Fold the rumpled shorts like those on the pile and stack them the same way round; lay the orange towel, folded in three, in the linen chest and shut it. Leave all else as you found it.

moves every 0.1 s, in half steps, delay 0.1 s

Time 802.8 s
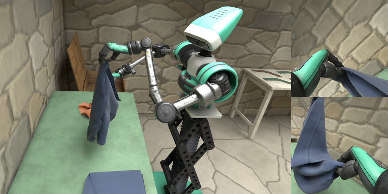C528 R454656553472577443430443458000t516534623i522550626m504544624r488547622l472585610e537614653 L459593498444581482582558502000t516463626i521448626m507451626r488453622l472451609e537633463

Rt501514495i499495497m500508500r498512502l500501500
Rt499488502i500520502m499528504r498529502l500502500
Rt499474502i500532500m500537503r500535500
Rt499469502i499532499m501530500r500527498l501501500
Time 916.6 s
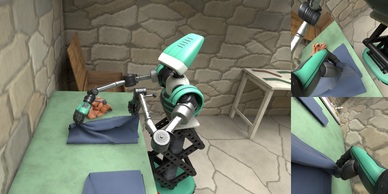C528 R417713537469591474498472404001t515531624i521547624m505548626r488547622l472549610e488673633 L507699556503599487522487403000t514456624i518441626m504442625r487449621l473446610e539678467

R496508515492490503500 L493514546494502499500
R497512517492490503500 L491518550494502499500
R497512517491490504500 L493520549494502499500
R497514517492490506500 L493520546494502499500
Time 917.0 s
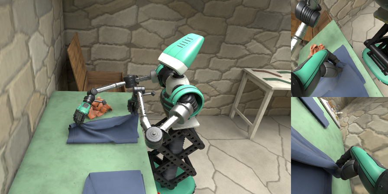C528 R417716540469589466505466406001t515531624i521547625m505548626r488547622l472549610e490678635 L505702566504598482521481404000t514456624i518441626m504442625r487449621l473446610e528680478

R497514517492490506500 L493524546494502499500
R498514514491490504500 L493526546494502499500
R498516514491488504500i497479489 L494528543496502501500
R499516513492488503500 L493532542496502501500
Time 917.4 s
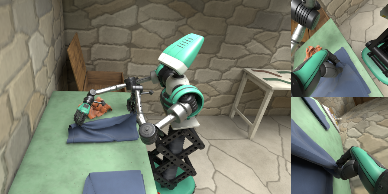C528 R416719543469586459512461409001t515532623i521547625m505548626r488547622l472549610e491681635 L504707575504597478519477404000t514456624i518441626m504442625r487449621l473446610e523682485

R499518513492490503500 L493534539494502499500
R496520512492492503500 L495534538493502497500
R496522512493492505500 L495536535494502499500
R497520510493490505500 L496540532494502499500
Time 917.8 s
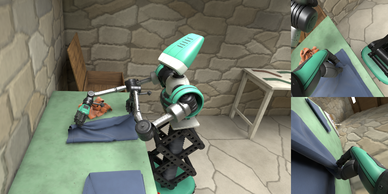C528 R416722546470582452520456412001t515532623i521547625m505548626r488547622l472549610e492684633 L502715583505596473517473405000t514456624i518441626m504442625r487449621l473446610e519684494

R497520510492490503500 L496542529494502499500
R497522510492492503500 L495544528494502499500
R499524508493494505500 L497544527496502501500
R499520506495494503500 L499536520496502501500
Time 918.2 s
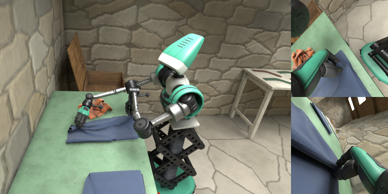C528 R415727548471579445527452417001t515532623i521547625m505548626r488547622l472549610e493684628 L501724589506595468516468407000t514456624i518441626m504442625r487449621l473446610e517686502

R498514504497494502500 L499524513
L500512507
hold
hold
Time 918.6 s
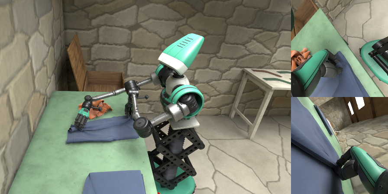C528 R415730548472576442532450419001t515532623i521547625m505548626r488547622l472549610e492682622 L500730592505594466515466407000t514456624i518441626m504442625r487449621l473446610e517687505

hold
hold
R499498506 L502500506
R498498511 L502500510
R498498514 L505498514
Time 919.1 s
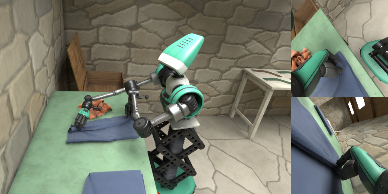C528 R415730549472577442531450419001t515532623i521547625m505548626r488547622l472549610e492682623 L501730593505594466515466407000t514456624i518441626m504442625r487449621l473446610e517688505

R498496511 L504498512
R499498506 L503498508
hold
hold
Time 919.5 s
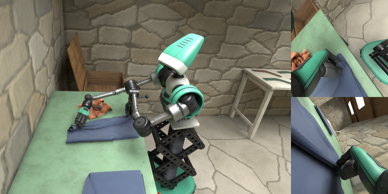C528 R414730551472577442531450419001t515532623i521547625m505548626r488547622l472549610e492683624 L501730595505594466515466407000t514456624i517441626m504442625r487449621l473446610e517688507

hold
Rt504536484 L501500502
Rt503530488i498486493m500494495r499504501l499504500 Lt505473485i502517493m500506497r500496501l499497500
Rt501510497i500505500m499510500r499510500l498514501 Lt503496496i503502498m500496499r500491501l500492500
Rt500491501i500519501m499520499r499521501l499520501 Lt501519500i503489499m500487500r500481501l499482500
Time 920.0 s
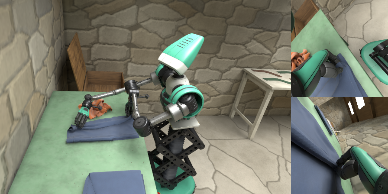C528 R414730551472577442531450419001t515533623i522549625m505550626r487549622l472551610e492683624 L501730595505594466515466407000t514456624i518441626m504441625r487448621l472445610e517688507

Rt500486501i500521500r500521500l501520500 Lt501523501i502486500m500486501r500484500l500483500
Rt500482502i499520499m500514499r501514499 Lt500524501i501486500r501489499
Rt500492501i499511500m500508500r501508499l502507499 Lt500511500i501494500m500496500r500493500l501494499
Rt500498500i500504500m500504500 Lt500503500r500496500
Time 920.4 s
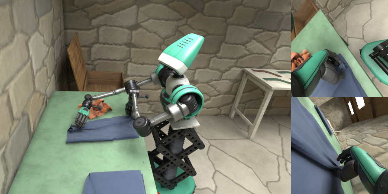C528 R414730551472577442531450419035t515520624i521571625m504570625r487570622l472572610e492683624 L501730595505594466515466407036t515479624i521428625m504427626r488430621l472427610e517688508

Rt500502500r500502500l500502499
Ri500499500
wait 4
R501498502
hold
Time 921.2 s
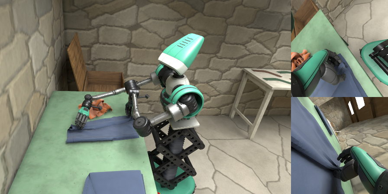C528 R414730551472577442531450419036t515521625i521573625m504573625r488573622l472575609e492683624 L501730595505594466515466407037t515479624i522427625m504427625r488427621l473425609e517688508

hold
R500498507 L499498506
R499494516 L499496513
R498492526 L498492521
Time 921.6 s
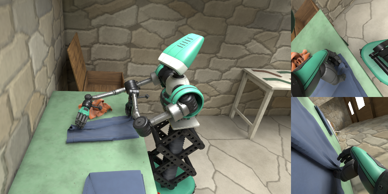C528 R415730552472577442532450419036t515521625i521573625m504573625r488573622l472575609e492683625 L501730596505594466515466407037t515479624i522427625m504427625r488427621l473425609e517688508

R499488530499500498500 L496490525
R499484533 L494486526
R499480530 L494484523
R500480527 L495480521
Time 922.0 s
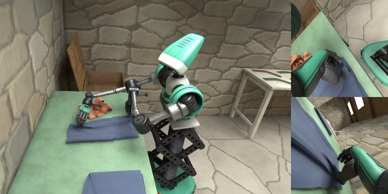C528 R414727558473577442531450419036t515521625i521573625m504573625r488573622l472575609e493684631 L500728601505594466515466407037t515479624i522427625m504427625r488427621l473425609e515687513

R501478526e501498536 L494478519
R503474525e502496538 L493474517
R503472522 L491472516
R505470518 L492472513e484468511
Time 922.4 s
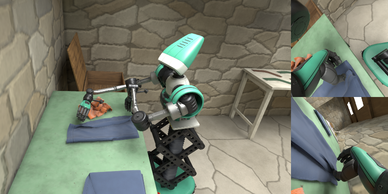C528 R414723564472577442531450419036t515521625i521573625m504573625r488573622l472575609e493684639 L498723605505594466515466407037t515479624i522427625m504427625r488427621l473425609e514684518

R504470517 L492472510499500498500e480456507
R504476512 L493474507e483462504
R503482508 L495482503500500500500e488474501
R502490503 L498490501e494488499
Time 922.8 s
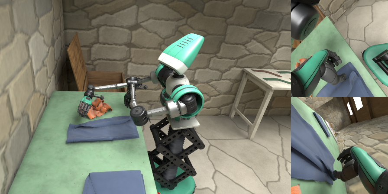C528 R415717567472577442531450419036t515521625i521573625m504573625r488573622l472575609e494684644 L497717607505594466515465407037t515479624i522427625m504427625r488427621l473425609e510677520

Le499496498
R500498500
hold
R502500499t500497500i500502500m500502500r500502500l500502500 L499500498t500503500i499497500m500497500r500497500l500497500
R507500495504500502500t500492500i500508500m500508500r500508500l501506500 L494500487506500501500t500508500i499491500m500491500r500491500l500494500
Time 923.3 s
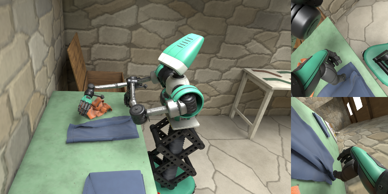C528 R415715568473577442531450419036t515521625i521573625m504573625r488573622l472575609e494684645 L496716607505594466515465407037t515479624i522427625m504427625r488427621l473425609e509675520

R510498490511502502500t500487500i500512500m500513500r500513500l501510501 L486500473508498501500t500512500i500488500m500488500r500488500l500490501
R517498483517504503500i500510500 L477500457514498502500
R523498477521504502500 L470500447518498505500m500495500r500495500
R526500477526502502500l499503499 L469500441522496507500l500497499
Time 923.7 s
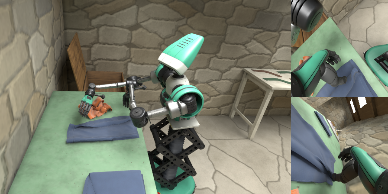C528 R418716565470581450530458415060t515509625i521584625m504585625r488585622l473585610e494683649 L492716601504596474516473405060t515491624i521416625m504416625r488415621l473414610e512678508

R524498478527502503500 L469502441523496506500
R522502480528504505500 L468504444525496504500
R521502481529504504500l500501500 L469504449523496506500
R521504481529504504500e485466496 L474506452523496506500
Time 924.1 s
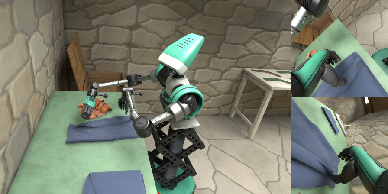C528 R422716562467588465529475408062t515508625i521585625m504586625r488586622l472588609e493680650 L486717591501599489520490403062t515492624i521415625m504415625r487414621l473412609e518682495

R519504482529504504500 L477508457525496504500
R517506486528504502500 L479508463525496504500
R515506487528504502500 L483510468523496506500
R510508490528504505500 L486512473523496506500
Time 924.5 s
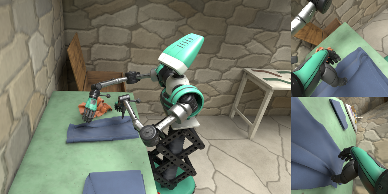C528 R426718559465593487526496404062t515508625i521585625m504586625r488586622l472588609e490673648 L481718582497600508523509403062t515492624i521415625m504415625r487414621l472412609e527686483

R510510490528504505500 L490514478525494504500
R507512493529504504500 L493516483525494504500
R504514495527504503500 L495518489523496506500
R500532497517502503500 L498534497515498504500
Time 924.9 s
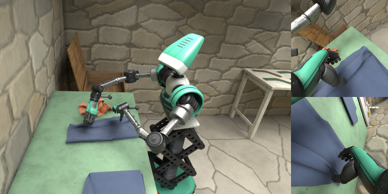C528 R428720557462592508523518404062t515508625i521585625m504586625r488586622l472588609e488668642 L478721578493596526526527407062t515492624i521415625m504415625r487414621l472412609e537691477

R501548502508500501500 L498548501
R501546504 L499546506
R499534506 L501534504500500500500
R501518502 L501518502
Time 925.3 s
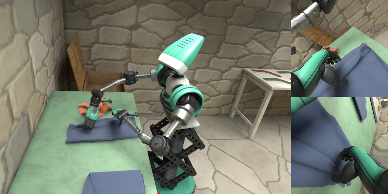C528 R428728558461591516522526406062t515508625i521585625m504586625r488586622l472588609e487670638 L477730578491594533526534410062t515492624i521415625m504415625r487414621l472412609e541695477

R502506499
hold
hold
R499500506 L499500508
